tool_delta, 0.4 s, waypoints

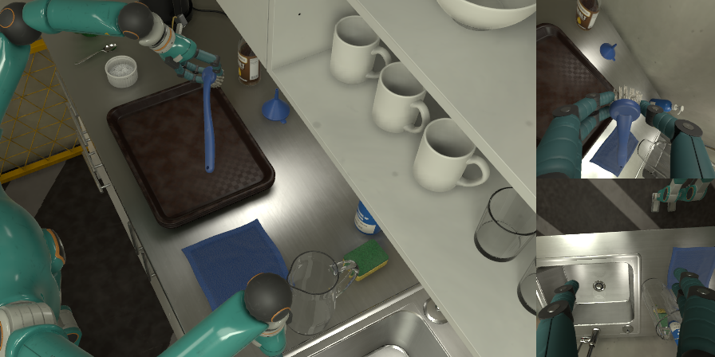R 25 1134 414, 0 100 0, -47 -1 88, 126, tips 0 -75 146, 12 74 147, -12 74 147. L -102 1102 1062, 60 79 15, 79 -54 -30, 31, tips 0 24 144, 12 -22 146, -12 -25 146. Camera 1422, 2 82 57, 100 -3 0

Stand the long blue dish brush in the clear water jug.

R500496500501500500500 L462561468479510525485t500468484i500524490m500527490
